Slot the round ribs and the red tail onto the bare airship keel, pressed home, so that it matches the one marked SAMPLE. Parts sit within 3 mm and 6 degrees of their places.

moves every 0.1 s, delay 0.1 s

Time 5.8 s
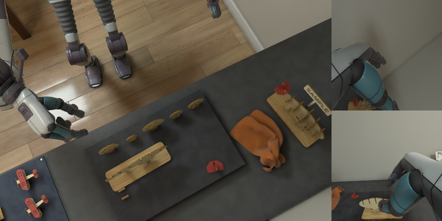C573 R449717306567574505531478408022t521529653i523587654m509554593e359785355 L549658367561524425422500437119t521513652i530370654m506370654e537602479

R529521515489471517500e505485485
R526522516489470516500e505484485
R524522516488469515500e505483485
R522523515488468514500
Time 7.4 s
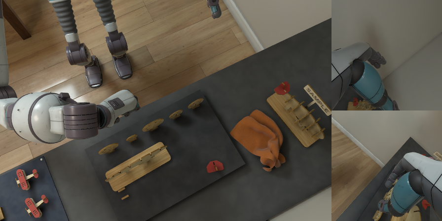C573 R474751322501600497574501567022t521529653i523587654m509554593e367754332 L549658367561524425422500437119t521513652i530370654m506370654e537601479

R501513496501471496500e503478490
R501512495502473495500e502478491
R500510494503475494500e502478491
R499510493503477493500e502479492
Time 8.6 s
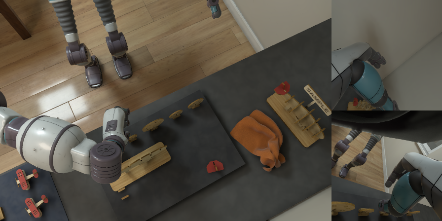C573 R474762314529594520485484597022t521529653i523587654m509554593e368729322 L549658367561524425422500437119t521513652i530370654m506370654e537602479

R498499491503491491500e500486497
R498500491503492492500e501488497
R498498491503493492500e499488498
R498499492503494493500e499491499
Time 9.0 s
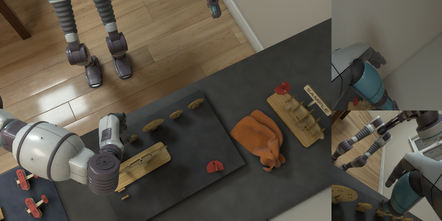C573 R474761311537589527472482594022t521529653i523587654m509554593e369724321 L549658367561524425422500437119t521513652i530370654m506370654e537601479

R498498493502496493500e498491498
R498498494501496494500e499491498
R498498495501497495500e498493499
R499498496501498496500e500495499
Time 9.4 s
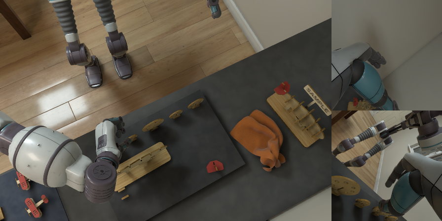C573 R473760308543584533464483592022t521529653i523587654m509554593e368721320 L549658367561524425422500437119t521513652i530370654m506370654e537602479

R499499496501498497500e501495499
hold
hold
R500500500500500499500
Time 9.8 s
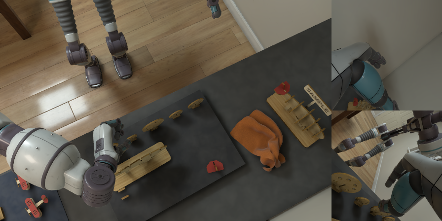C573 R473760307546581536460483590022t521529653i523587654m509554593e368719320 L549658367561524425422500437119t521513652i530370654m506370654e537601479

hold
hold
hold
R501510500t500503500i500498500
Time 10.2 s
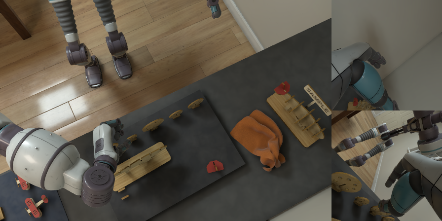C573 R473760307547581536460483590022t521529653i523587654m509554593e368719320 L549658367561524424422500437119t521513652i530370654m506370654e537601479

R502520499t500505500i500496500
R502530500e503513503
R502532499t500504500i500496500e503512503
R501532500t500503500i500496500e503513503
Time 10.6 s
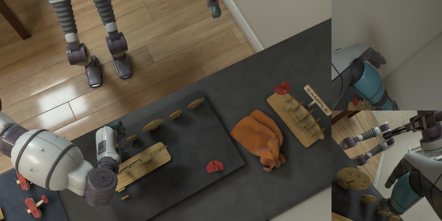C573 R473770307547581536460483590015t522534653i523583655m509554593e370724321 L549658367561524425422500437119t521513652i530370654m506370654e537601479

R500527500t500503500e502512503
R500520500t500503500i501496500e500509503
R500514500t500503500i501496500e500506502
R500507500t499504500i500496500
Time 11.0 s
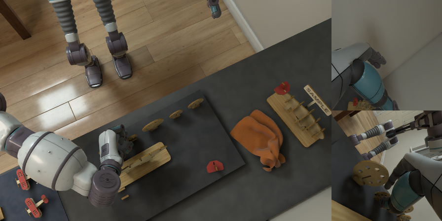C573 R474779307547581536460483590010t522537653i524579655m509554593e370727322 L549658367561524425422500437119t521513652i530370654m506370654e537601479

R500503500i500496500
Rt500504500i500496500
Rt500504500i500496500
Rt500504500i500496500
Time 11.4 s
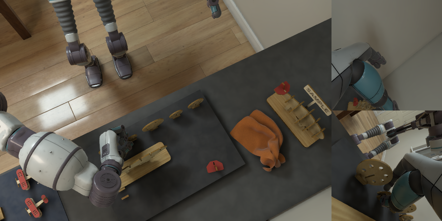C573 R474780307547581536460483590003t521541653i524574655m509554593e371728322 L549658367561524425422500437119t521513652i530370654m506370654e537602479

Rt500504500i501496500
Rt500504500i501496500
Rt500504500i501496500
Rt500504500i500496500
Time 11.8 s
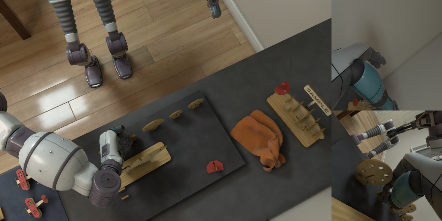C573 R474780307547581535460483590000t521546653i525569655m509554593e371728322 L549658367561524425422500437119t521513652i530370654m506370654e537602479

R500498500t500500499i500498500
R500489500t500503499i500496499m500500499
R500478499500502499500t501507497i501493497m500500496
R499470496500508499500t501509497i501492496e484487497
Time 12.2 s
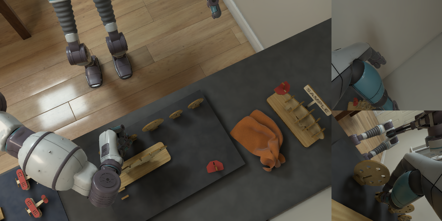C573 R474775307547581535461484591000t521547653i525567655m509554591e370727322 L549658366561524425422500437119t521513652i530370654m506370654e537602479

R497468494500514500500i501493497m500500496e475486497
R496467492500518500500t501508498i501492498m500500496e469488498
R496469492500519500500m500500496e468490499
R497469491500520499500m500500496e468490500
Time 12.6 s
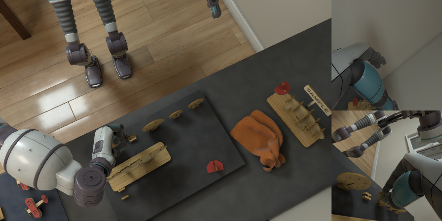C573 R473764304553581525479484596000t521548653i525567655m509555586e362723321 L549658367561524424422500437119t521513652i530370654m506370654e537601479

R498470491501520499500e469490501
R497473491501520499500m500500496
R497478491500520499500
R497485489500520499500m500500497
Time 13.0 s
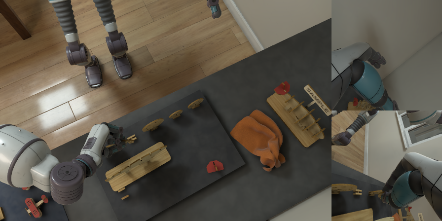C573 R472752299557581510506484598000t521548653i525567655m509555582e350718321 L549658367561524424422500437119t521513652i530370654m506370654e537602479

R497491489500520499500i501492497m500501498e472496505
R497494489500520499500e473495505
R497495489500520499500e473495506
R497497489500520500500
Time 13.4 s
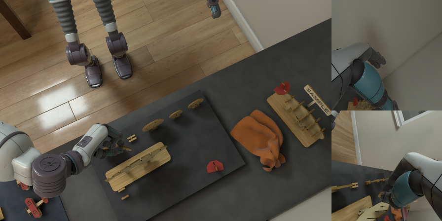C573 R471748294558581493533484593000t521547653i525567655m509556579e338716323 L549658366561524424422500437119t521513652i530370654m506370654e537602479

R498497489500520499500
R498497489500520499500
R498497488500520499500e480491505
R498496488500520500500e481487505
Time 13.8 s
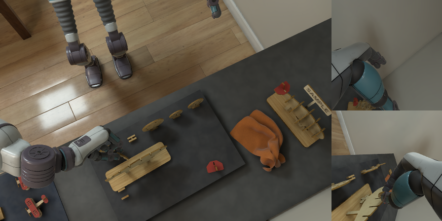C573 R470747288553581476561483578000t521547653i525567655m509556579e328713326 L549658367561524424422500437119t521513652i530370654m506370654e537602479

R498496489499520500500e482485505
R498497489499520500500e486485504
R499498489500519499500e489483503
R499500491500517499500e489480503
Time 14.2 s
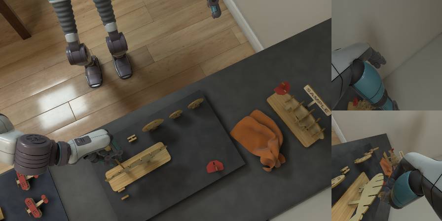C573 R469745284545582464578484561000t521547653i525567655m509556579e323708327 L549658367561524424422500437119t521513652i530370654m506370654e537601479

R499503493499515500500e492481502
R499507496499512500500e494487502
R500508499500509500500
R500507500
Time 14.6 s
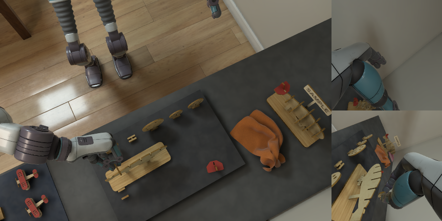C573 R468747281538581456588483544000t521547653i525567655m509556579e320701327 L549658367561524424422500437119t521513652i530370654m506370654e537602479

hold
R500501500499500500500
hold
hold
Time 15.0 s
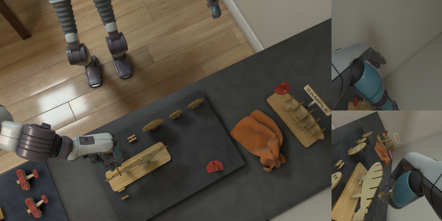C573 R468748281536581455589484542000t521547653i525567655m509556579e320700328 L549658366561524425422500437119t521513652i530370654m506370654e537601479

R500505500500501499500
R499511499501501497500
R499516499
R499516499500501498500
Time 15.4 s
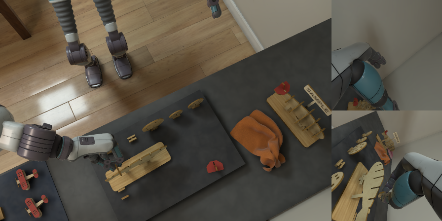C573 R468751281538581455589481541000t521547653i525567655m509556579e320702328 L549658367561524424422500437119t521513652i530370654m506370654e537601479

R500515500
R500515501500500499500e501506500
R500509500
hold
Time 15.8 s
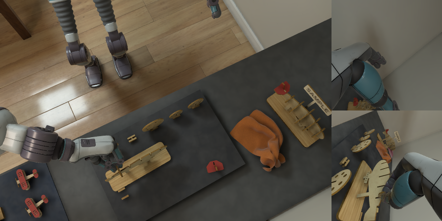C573 R468757281539580455589480541000t521547653i525567655m509556579e319705328 L549658367561524425422500437119t521513652i530370654m506370654e537601479

hold
hold
R500502500
R500504500
R500507500
